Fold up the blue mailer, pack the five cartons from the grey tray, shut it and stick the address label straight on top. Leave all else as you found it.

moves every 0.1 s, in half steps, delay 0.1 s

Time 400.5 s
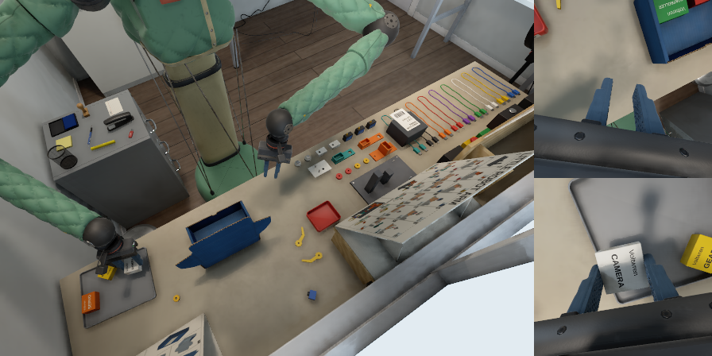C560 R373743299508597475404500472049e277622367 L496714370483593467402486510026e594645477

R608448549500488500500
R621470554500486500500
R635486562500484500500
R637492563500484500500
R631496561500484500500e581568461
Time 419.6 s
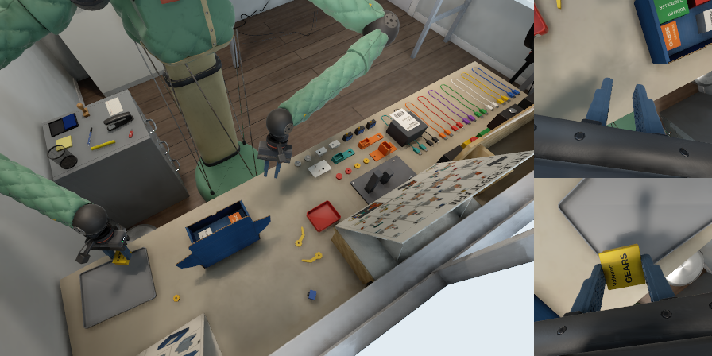C560 R372732304500597474400500500044e272616370 L497714370483593467402486510026e594645477

R651494558500468500500
R649496560500468500500
R649494558500468500500
R649494558500468500500e591576457
R652496562500468500500e601574457
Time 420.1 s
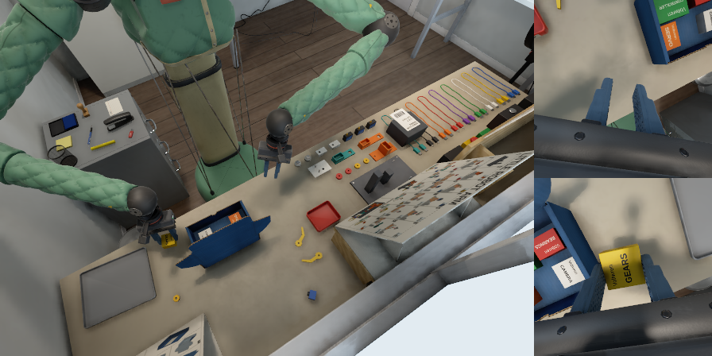C560 R410732318507597475404500471044e288634361 L496714370483593467402486510026e594645476

R642498558500472500500e602572462
R627504553500478500500e600566469
R610510553500486498500e593562477
R589516547
R550510530
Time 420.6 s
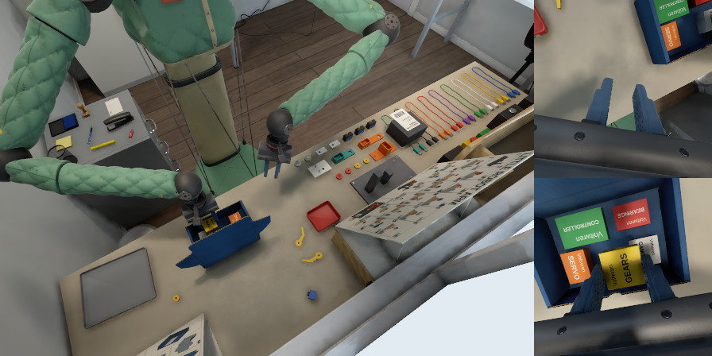C560 R441733331512597477412500453044e312651353 L497714370483593467402486510026e594645476

R517502512
hold
hold
hold
hold
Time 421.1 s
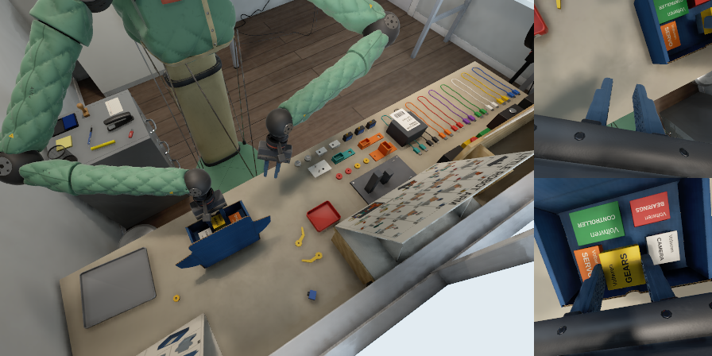C560 R448735334513597477412500453044e317655352 L496714370483593467402486510026e594645476

hold
R498498502
hold
hold
hold
R503524503
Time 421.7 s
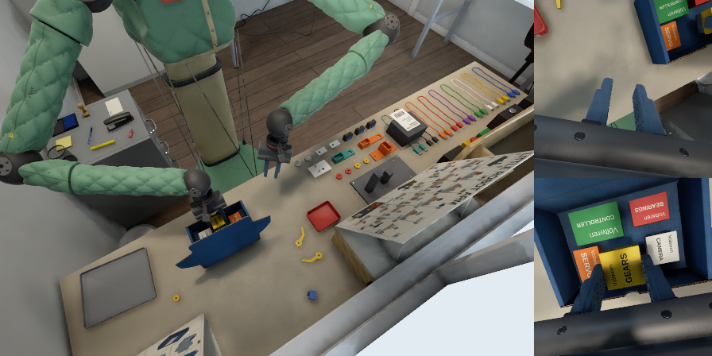C560 R447735334513597477412500453044e317655352 L497714370483593467402486510026e594645476

R503552505
R503566505
R500558502
R501552504e521520503
R499546504
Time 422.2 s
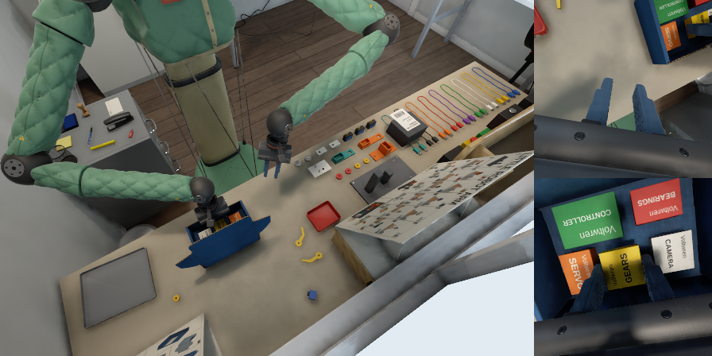C560 R448749334512597477412500453044e319661355 L497714370483593467402486510026e594645476

R500532502
R498522502
R501508504
hold
hold
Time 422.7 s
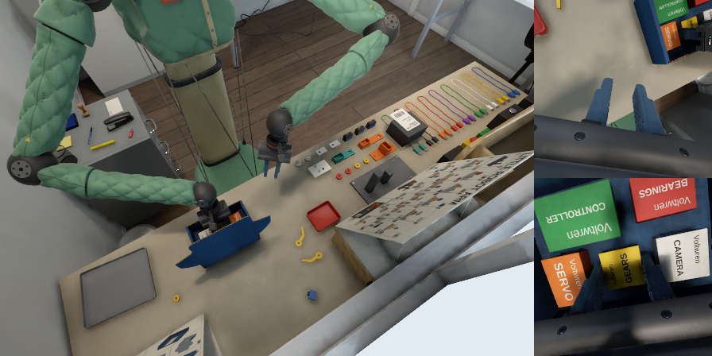C560 R448756334513597477412500453044e321663356 L496714370483593467402486510026e594645476

R500498502
R500498502500500500514 L500496500498504500524
R500498502500500500506 L498488484494524501500
R500492502 L496478466488544503500
R500466502 L494470456484554504500
R498436502 L493470459482556504500
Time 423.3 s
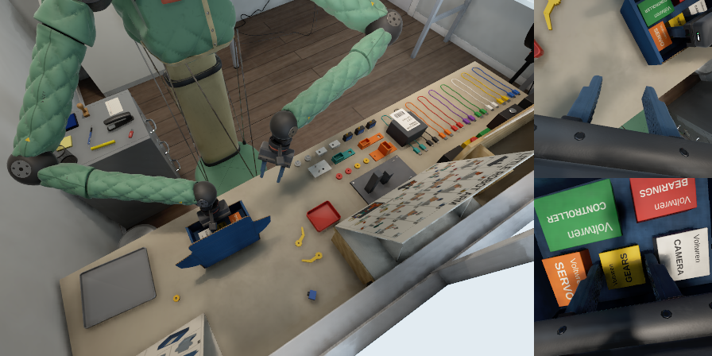C560 R448755335512597477412500453050e321663356 L496711365475591466406486532050e595643475

R498408509 L493470459482556504500e503464467
R492396512498498500500 L493472461482556504500
R487404505500488498500e477452481 L494470456482556504500
R477422491499476496500 L497472451482556504500
R467438473498462492500 L504476436484552504500
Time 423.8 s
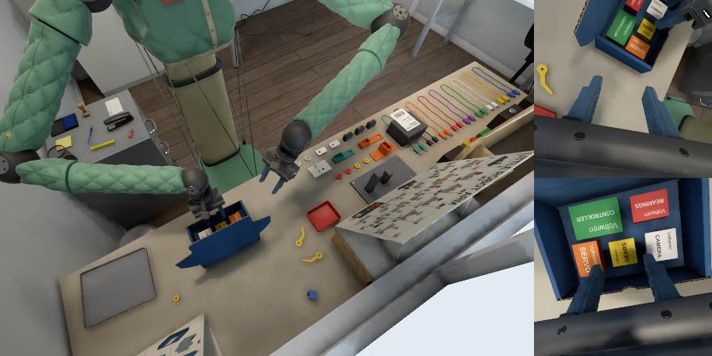C560 R446733335515596477415501448050e315654353 L494705353456585471434492575050e596634467

R459452462497450488500 L510482420486544501500
R453458457496444484500 L518490410490526500500
R451458458496440484500 L523498413496512501500e461510437
R451456456496440484500 L517502447e474504457
R453454457497440486500 L508498482e485506479
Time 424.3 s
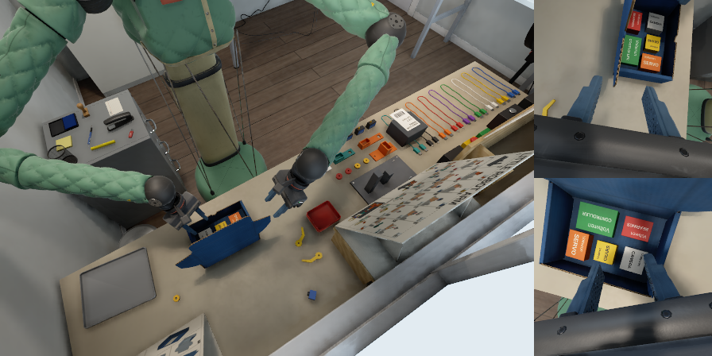C560 R435721325534593486448507415050e298636354 L498702331447582477457497590050e589634454

R454456461497442486500 Le492508494
R452454460496440484500
R449456458496440484500
R449458458496440484500
R449456458497440486500
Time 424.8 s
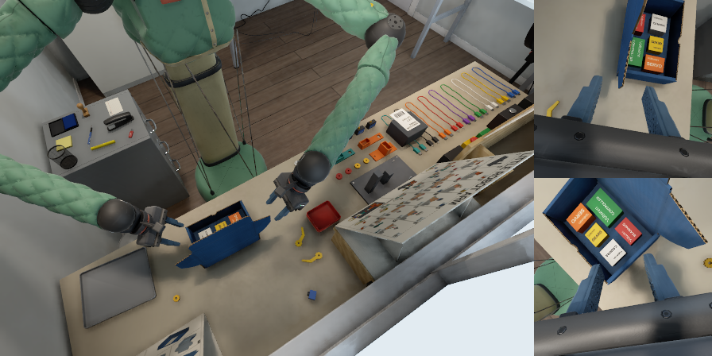C560 R422711313548587506499507400050e286620357 L498702331447582477457497590050e589633452

R454458459497442486500
R471460443497444486500
R492470430497452488500
R528484424498470492500
R549498427e584542446
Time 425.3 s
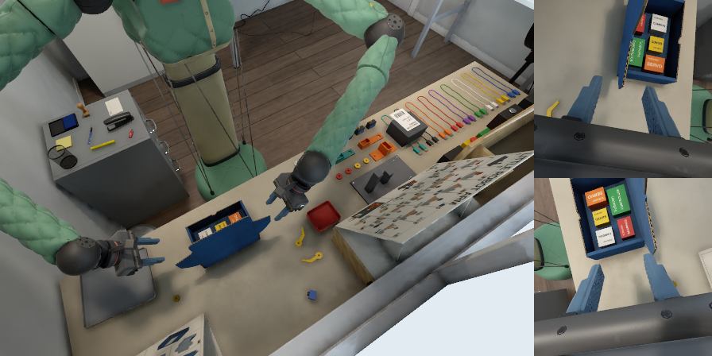C560 R414702298550582528545502411050e287619356 L498703331448582477456497590050e589634452

R541502456
R517498486
R501496504
hold
hold
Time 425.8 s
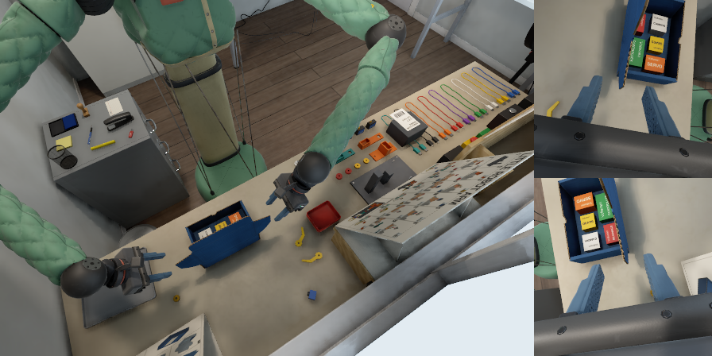C560 R420702289550582529547502412050e296623350 L498703330447582477457497590050e589633452

hold
hold
R504498501 L504498501
R503496503
hold
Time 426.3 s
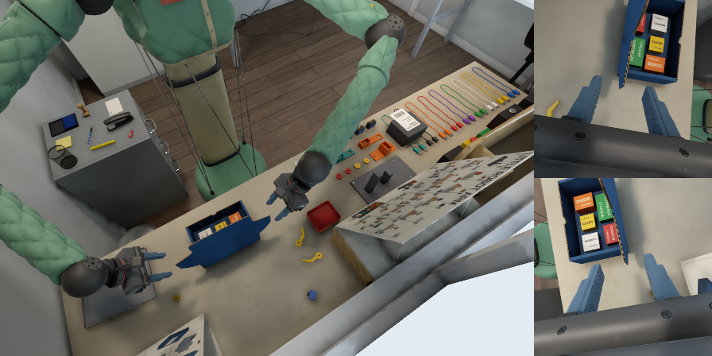C560 R421703289550582529547502412050e296623350 L499703330448582477456497590050e589634452

L499496504
hold
R506508507 L494508499
R517526511 L482526494
R526540517 L471540490498500500500
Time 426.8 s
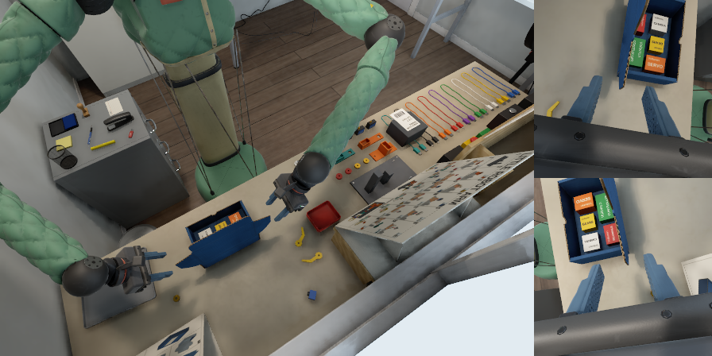C560 R421704290550582529547502412050e296623350 L498704330448582477456497590050e588634452

R528542516 L469542489
R528540516498500500500 L473542490e468524468
R527538519 L473538492e468522468
R518530516 L480528494
R511514512 L490514500
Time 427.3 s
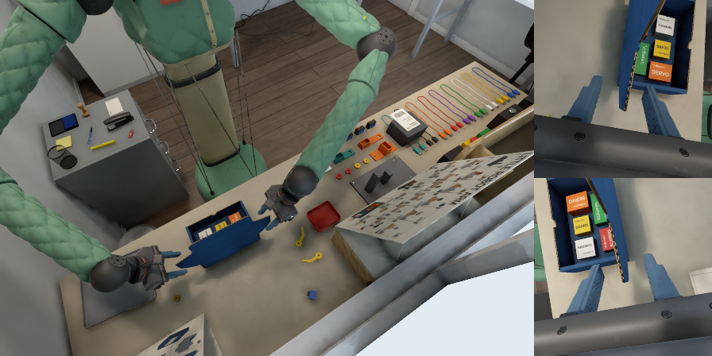C560 R428714293550582528547502412050e301630349 L491714327447582476457498590050e583640447

hold
hold
hold
L500498502
hold
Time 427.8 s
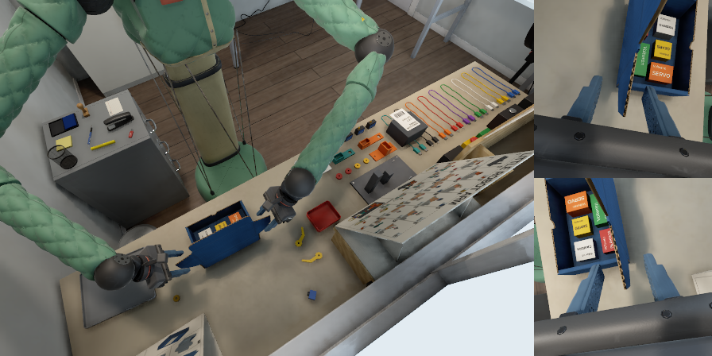C560 R429716294550582528547502412050e302631348 L490716326447582476456498590050e581641446

R500496500 L498498502
L498496502
hold
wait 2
R499496504500500500460 L501496504500500500460
R499496504500500500460 L500496502500500500460
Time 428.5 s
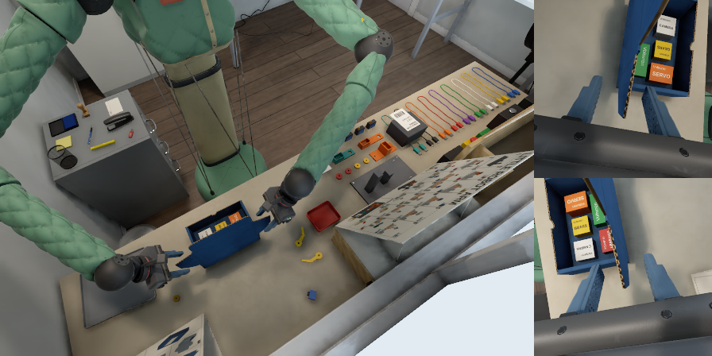C560 R429716294550582528547502412050e302631348 L489716326447582476456498590050e581641446

R500496502500500500460 L500496502500500500460
R500496502500500500466 L500498502500500500460
L501498504
R501496504
hold
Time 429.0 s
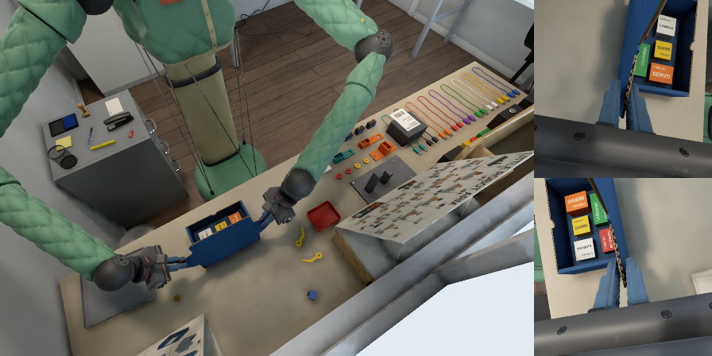C560 R429716294550582528547502412003e302631348 L489716326447582477457498590003e581641446

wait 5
R501496506 L501496504
hold
hold
hold
R500496510498520498500 L496496509498478498500
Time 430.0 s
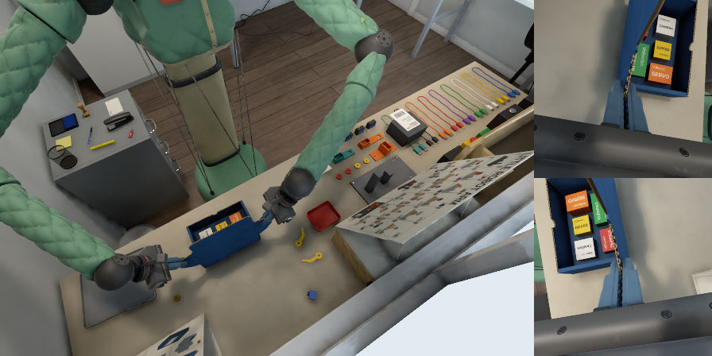C560 R429716294550582528547502412002e302631349 L490716326447582477456498590002e581641446

R498496517496542499500 L491496514497456497500
R495496524496552499500e465482518 L486496520495446497500
R495496524496552499500 L484496520496448499500
R499498521498552498500 L484498518496448499500
R501500520497552497500 L483500514496448499500
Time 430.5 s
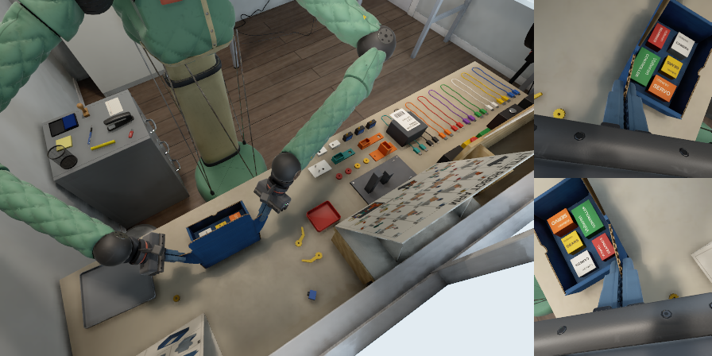C560 R428716298557582505512498401003e293626353 L487716330462582456426502567002e584642451

R501502520497552497500 L482502512496446501500
R503500522497552497500e488518517 L482500510496446501500
R503500522497552497500e493538522 L482500510496448501500
R505500521497552495500 L481500508494446501500
R507500521497552495500 L481500508494448501500
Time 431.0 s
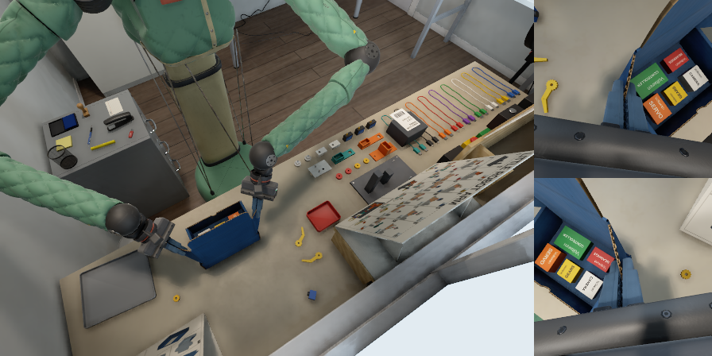C560 R428716302555580476465497406003e287627359 L484716332488580441403503525002e578657456

R509500521497552495500 L481500506494448501500
R510500518497552495500 L480500504494448501500e439558483
R510500516496550493500 L480500504492448502500e434554478
R512500516496552493500 L482500502492448502500e429552477
R512500516498552492500 L482500502492448502500e427550476
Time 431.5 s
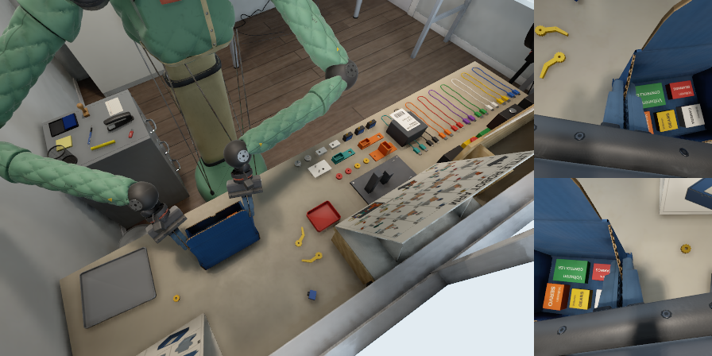C560 R429717307542576451426498432003e288639364 L479717333517577438403503477002e563673455

R510500516496550491500 L482500502490450502500e425546476
R506504519490544490500 L481504506486454501500e428544481
R498512527476528483500 L482512519473470492500e453536502
R488522536462512478500 L480522531461488482500e476532520
R482528539453502476500 L480530539454498478500e489528531
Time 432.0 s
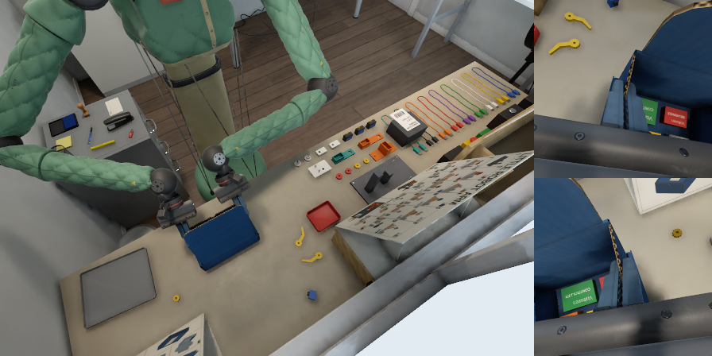C560 R430719311530565430407503462003e293656370 L475719335541565437417498444002e547685452

R484530537453500476500 L482532539454500478500e486526528
R485534532453500476500 L485538534453500476500e481526523
R484538530453500476500 L486542530453500476500e475526518
R487540525454500478500 L488544527453500476500e470526511
R489540523456500479500 L489542525456500477500e466524506
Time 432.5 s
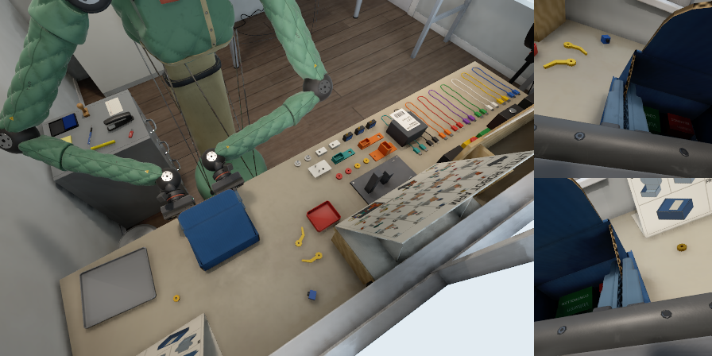C560 R426728319541523412409507460002e288669389 L471727343551524417416493446002e544692460

R494526518472500486500 L492530518472500486500e474516502
hold
hold
hold
R501498504500500500540
R500498502500500500540
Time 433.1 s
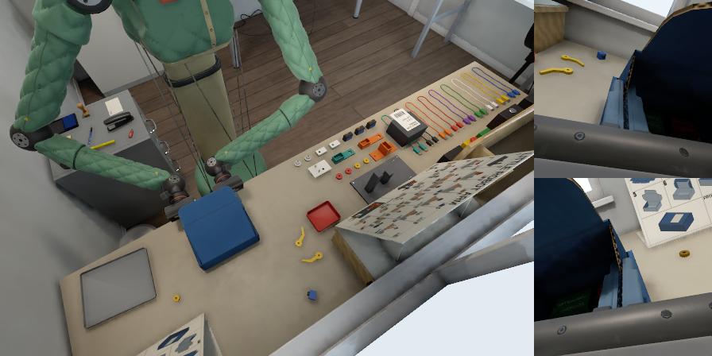C560 R425732321542505409409508459002e290677398 L469732345552505415415492448002e540695461

R500496502500500502540
R500496502500500502540
R501496504500500500540 L501500506500500502500
hold
hold
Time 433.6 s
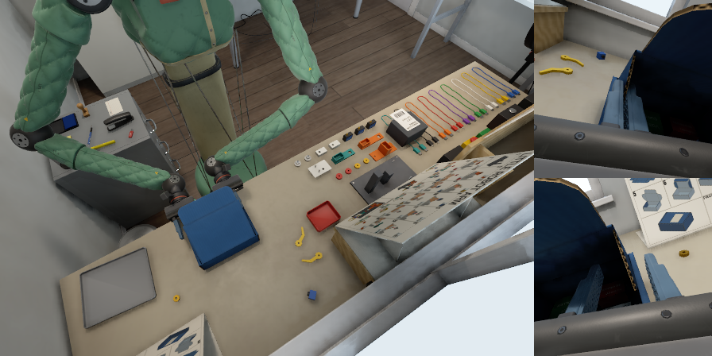C560 R425733321542505409409508459063e290677398 L469732345552505415415492448002e540695461

hold
R498496509
R482494539
R467490569501498504500
R462480578501490514500e449450501
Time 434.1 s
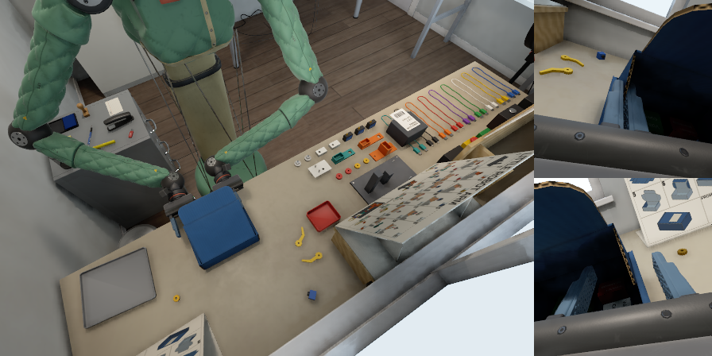C560 R422732326542506409409508459070e289677399 L469732345552505415415492448002e540695461

R465468563503482524500e444424478
R466456549505474538500e437394459
R469448542507466548500e439370446
R475440536509460555500
R489436531509460557500
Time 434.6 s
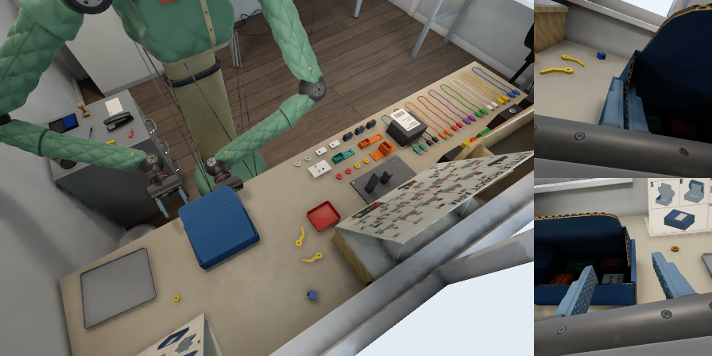C560 R413723340555524420421484440070e273654393 L469732345552505415415492448002e540695461

R506436525509460555500
R520438518510462551500
R529440512509464549500
R535444509506468546500
R538448506505470542500
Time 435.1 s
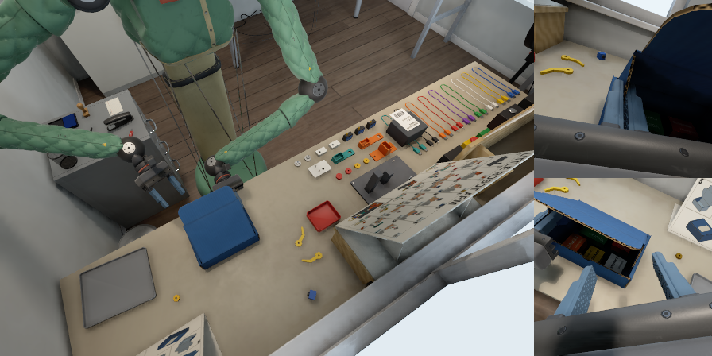C560 R416708345559558443459461418070e269627379 L469732345552505415415492448002e540695461

R546452504508470543500e534512461
R554460502508468545500e547546465
R566472503509466547500e572574455
R580486498509464549500e604586435
R594500497510464551500
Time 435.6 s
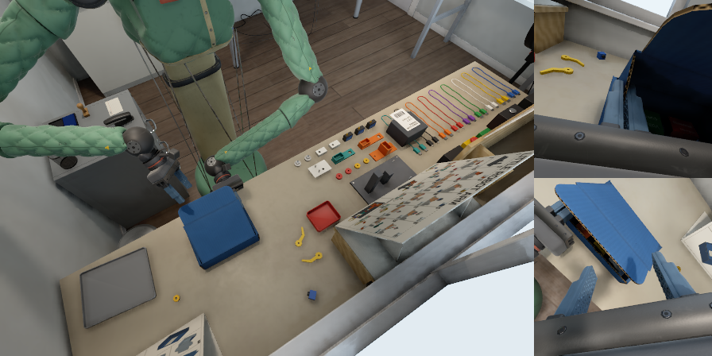C560 R430699345544581462500458409070e279632369 L469732345552505415415492448002e540695461

R605508494508464552500
R605514494508464552500
R587524495505472542500e650564447
R559534499503480530500e609550473
R525544511497490515500e551534497
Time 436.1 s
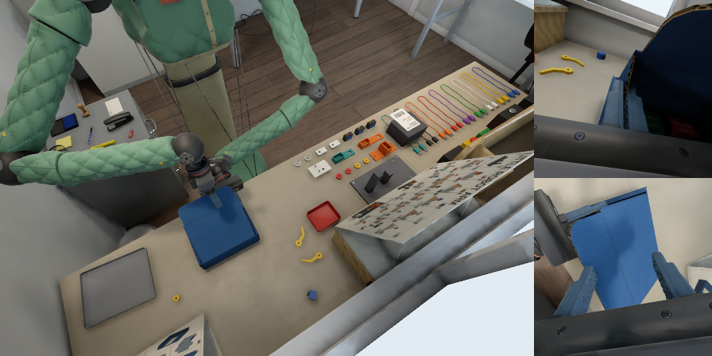C560 R454703343515596477542473413070e317653351 L469732345552504415415492448002e540695461

R500546518492496502500
R488552521488500494500
R492556512488500494500
R502562500
R508554488
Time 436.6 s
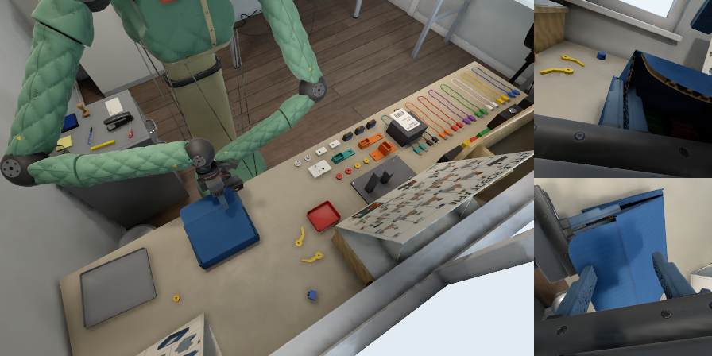C560 R455716346515595472545468417070e322659353 L469732345552504415415492448002e540695461

R505514495
R498478509
R494470512 L499498504
hold
hold
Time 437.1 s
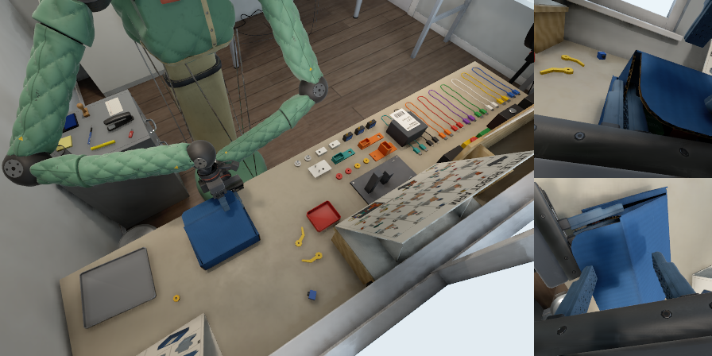C560 R455718346515595472545468417070e321661354 L469732345552505415415492448002e540695461

R500498502
L499498504500500502518
hold
hold
hold
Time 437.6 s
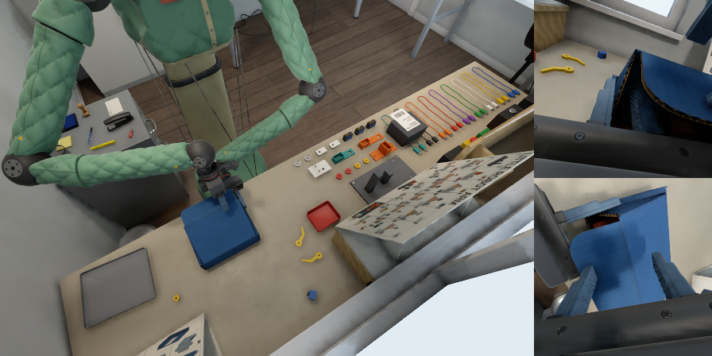C560 R454717346515595472545468417070e321660354 L469733345553505415415492447020e540695461

L497496507
L481494535
L466494565502502498500e498512519
L474496565508508490500
L499496548516516478500
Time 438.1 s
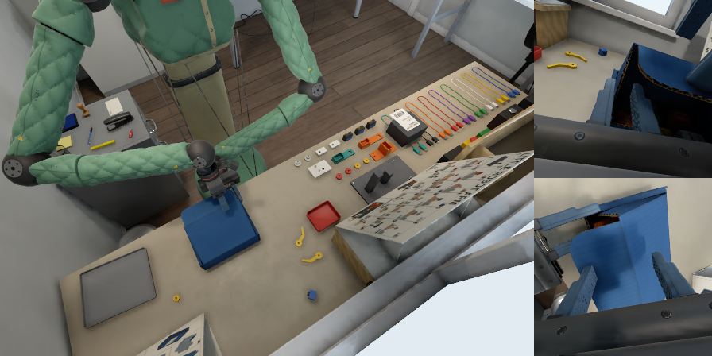C560 R454717346515595472545468417070e321661354 L464732354551506414415493448020e539696464

L525500529525526468500e570456502
L537502520533532458500e589436494
L541502507538536452500e593424483
L534502494540538450500e582418471
L525500482540538450500e568412458
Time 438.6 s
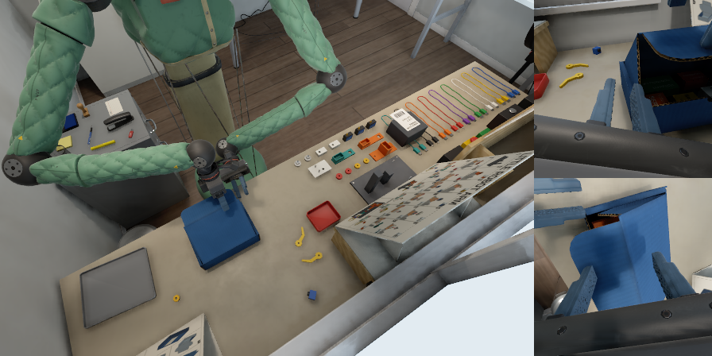C560 R455717346515595472545468417070e321661354 L471733359532516407409534475020e557685465

L518498471540538452500e557408446
L515498466538538452500e547406436
L516498462538538452500e539398428
L518498461538536452500e527394422
L515500466535534457500e516400425
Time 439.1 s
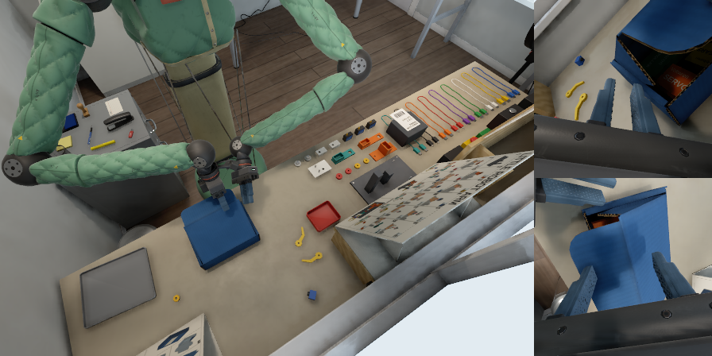C560 R455717346515595472545468417070e321661354 L475733351512539409433571522020e571662451

L504510474528526469500e500428436
L496520480518516481500
L494524491
L498520498503502497500
L501520504
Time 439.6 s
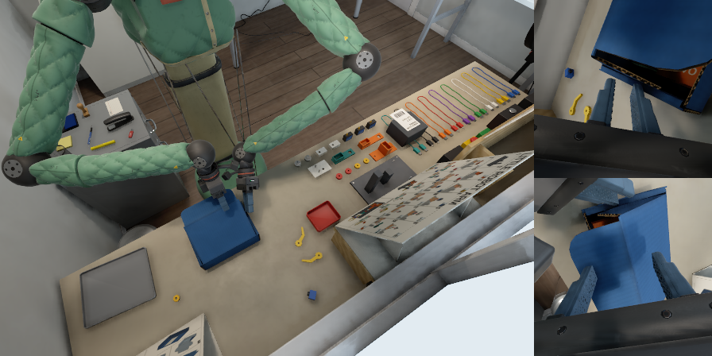C560 R455717346515595472545468417070e321661354 L476738345507553415454577544020e572647439

L502518502
L502518502
hold
L504516501
hold
R502500500
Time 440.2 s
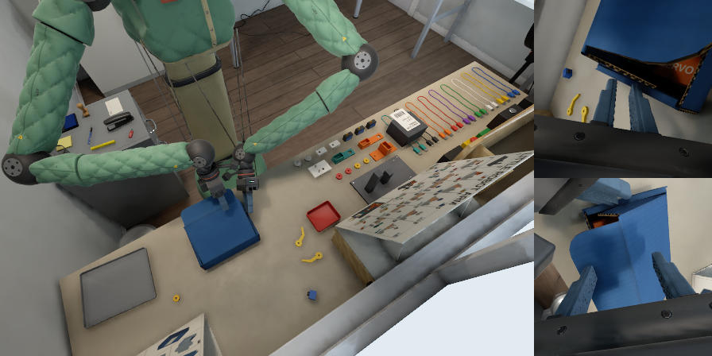C560 R454717346515595471545468417070e321661354 L475739345506552415454577544016e571649439

R506514492502500502500
R511530485505498503500
R516536478507498503500
R519534475507498505500
R518530471507500505500
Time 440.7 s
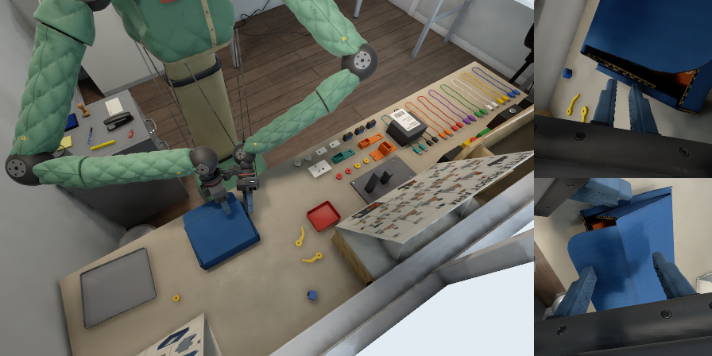C560 R456722344513596475546472416071e323662354 L475739345506552415454577544016e571649439

R517526474507500503500
R511524483
R505524495500500500500
R499526504500500502500
R498528509503500503500
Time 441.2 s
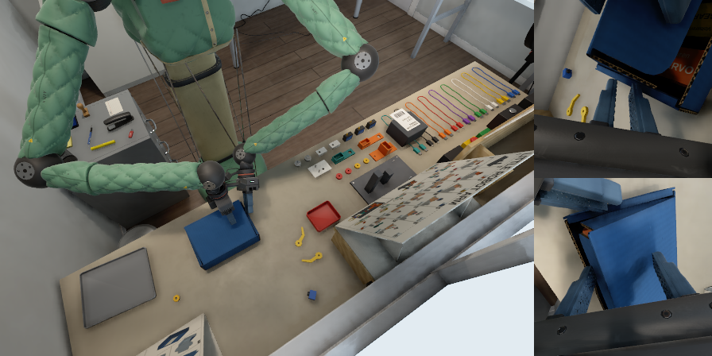C560 R459730339511598481547478415070e328664353 L475739345506552415454577544016e571649439

R498530511512500508500
R496530511521500512500
R496526511526500515500
R493524516528500516500
R492522520521500512500
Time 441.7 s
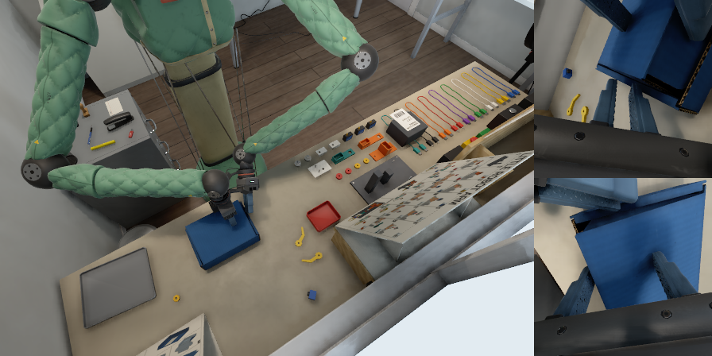C560 R458736341503600494548493413071e331666353 L475739345506552415454577544016e571649439

R490524521514500507500
R490522519
R493518514
R496512509
hold
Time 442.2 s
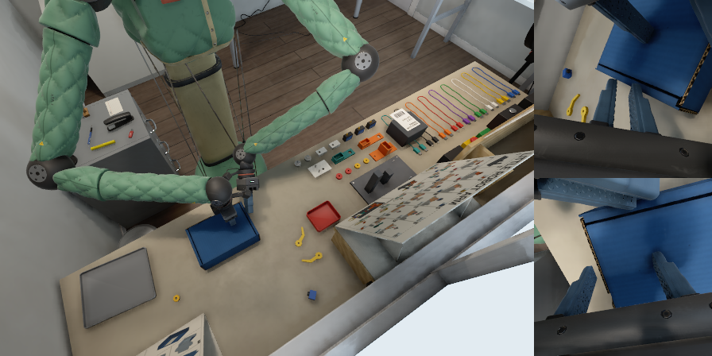C560 R456742344498600504549504413070e333668354 L475739345506552415454577544016e571649439

R499504506
hold
R499498506502500502460 L504510501502498498513
R498470502502506502460e506490488 L507492505e500488490
R500440498502514502460 L514470509e511474493
R500438490500526502479 L537460537503496495500e533468517
